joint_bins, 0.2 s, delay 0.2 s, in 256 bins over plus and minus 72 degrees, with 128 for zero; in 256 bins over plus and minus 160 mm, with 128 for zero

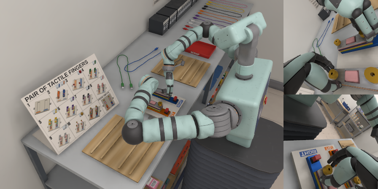R joints 88 56 -78 113 133 -64 -34, 387 -49 916, 0 0 -100, -44 90 0, 34, tips 12 16 104, 18 63 105, 3 62 105. L joints 77 56 -67 118 82 -68 54, 471 57 915, -1 1 -100, -66 75 1, 33, tips 12 -17 105, 18 -62 105, 3 -63 106. Torso joints 211. Base. Camera 11 926 1847, 36 -64 -68, -87 -50 1

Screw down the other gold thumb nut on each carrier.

132 120 128 119 141 104 114 109 128 128 128 128 128 128 128 128 128 136 121 122 128 137 102 172 105 128 128 128 128 128 128 128 128 128 128 128 128 128
